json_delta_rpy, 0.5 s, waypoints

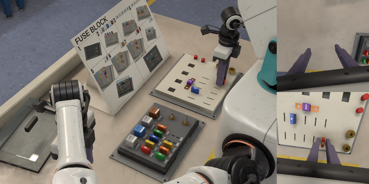R 356 -348 18, 0 0 -100, 12 -99 0, 20. L 391 334 146, 0 -1 -100, 32 -95 0, 80. Base. Camera -100 726 953, 46 -59 -66, -79 -62 0

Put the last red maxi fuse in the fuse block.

{"right": {"position": {"x": 0.2, "y": 0.2, "z": 0.1}, "grip": 0.00}, "left": {"position": {"x": -0.3, "y": 0.1, "z": -0.1}}}
